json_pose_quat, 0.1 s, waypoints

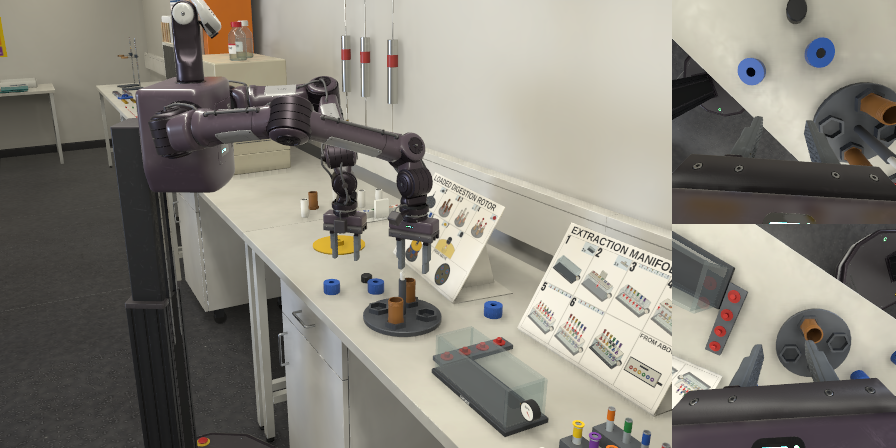R 632 -221 200, 0 -1 -100, -90 44 0, 52. L 452 -6 143, 0 0 -100, 96 -27 0, 52. Base. Camera 591 -1708 810, -9 94 -32, 100 9 -2
{"right": {"position": [0.632, -0.221, 0.200], "rotation": [0.001, 0.531, -0.847, 0.003], "gripper": 0.052}, "left": {"position": [0.452, -0.006, 0.143], "rotation": [0.001, 0.798, 0.603, 0.001], "gripper": 0.052}, "base": [0.000, 0.000, 0.000]}

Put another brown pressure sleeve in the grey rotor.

{"right": {"position": [0.632, -0.224, 0.199], "rotation": [0.000, 0.529, -0.849, 0.002]}, "left": {"position": [0.452, -0.007, 0.142], "rotation": [0.000, 0.798, 0.603, 0.002]}, "base": [-0.023, 0.041, -0.002]}
